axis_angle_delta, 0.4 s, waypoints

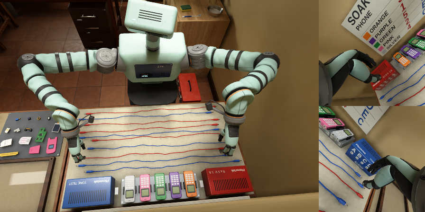R 498 -331 141, -1 0 -100, 100 0 -1, 29, tips 13 18 105, 20 59 106, 5 61 105. L 551 223 289, 1 0 -100, -100 0 -1, 28, tips 13 -18 105, 20 -59 106, 5 -61 105. Base. Camera 725 -45 892, -51 7 -86, 8 100 4

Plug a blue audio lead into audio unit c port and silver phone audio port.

right position: 2.1 0.1 -2.6; rotation: -0.53 -0.85 0.05 0.5; gripper: 1.3; thumb: 0.1 1.3 -0.3; index: -0.1 -0.8 -0.2; middle: 0.0 -0.9 -0.2
left position: 0.3 7.0 -7.3; rotation: 0.21 0.94 0.26 0.2; gripper: 1.3; thumb: 0.1 -1.2 -0.3; index: -0.1 0.8 -0.2; middle: 0.0 0.9 -0.2
base: 0.0 0.0 0.0
